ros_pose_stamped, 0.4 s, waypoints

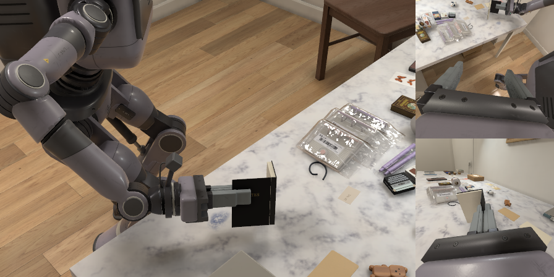R 399 -604 107, 99 14 -7, 16 -95 27, 5. L 391 25 308, 6 -74 -67, -99 -10 2, 94. Camera 398 -1321 839, -7 77 -63, 100 4 -5
right_pose: {position: {x: 0.3989, y: -0.6036, z: 0.1067}, orientation: {x: 0.717, y: 0.152, z: 0.679, w: 0.045}}
right_gripper: {position: 0.0049}
left_pose: {position: {x: 0.3909, y: 0.0245, z: 0.3079}, orientation: {x: 0.681, y: -0.609, z: 0.295, w: 0.280}}
left_gripper: {position: 0.0940}

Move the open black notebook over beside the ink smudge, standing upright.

right_pose: {position: {x: 0.3989, y: -0.6036, z: 0.1007}, orientation: {x: 0.717, y: 0.152, z: 0.679, w: 0.045}}
right_gripper: {position: 0.0000}
left_pose: {position: {x: 0.3910, y: 0.0246, z: 0.3079}, orientation: {x: 0.681, y: -0.609, z: 0.295, w: 0.280}}
